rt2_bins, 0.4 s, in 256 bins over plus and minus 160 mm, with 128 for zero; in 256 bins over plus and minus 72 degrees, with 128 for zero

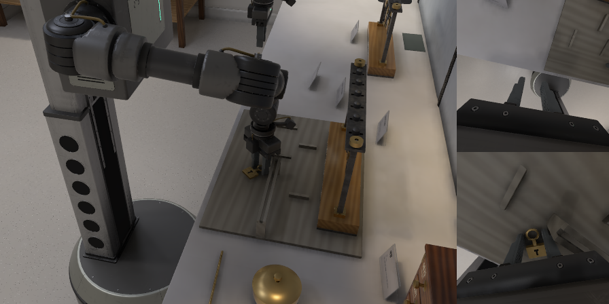R 446 -33 762, 0 0 -100, 74 -67 0, 36. L 374 329 982, 0 0 -100, -1 -100 0, 33. Base. Camera 578 -1038 1647, -17 75 -64, 97 23 1

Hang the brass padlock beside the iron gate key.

0 128 128 128 128 128 128 188 128 128 128 128 128 128 179 128 128 128
